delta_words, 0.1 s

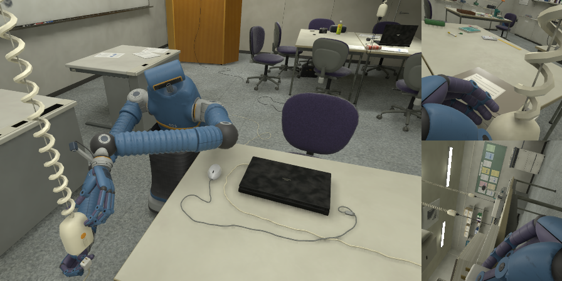R -386 779 557, 73 -50 -46, -47 12 -88, 13, tips 16 21 145, 14 63 143, 7 37 66, -9 36 58. L -373 597 583, -46 58 -67, -82 0 57, 81, tips 15 7 142, 23 -90 142, 6 -89 142, -10 -90 137. Camera 1525, 1 51 86, 100 -1 0

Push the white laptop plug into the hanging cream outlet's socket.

R right 0 close 13t498519499i503478492m500501501r500500500 L left 7 down 9 near 10 tipaway 0 close 7t500496501i500505500m500505500r500505500
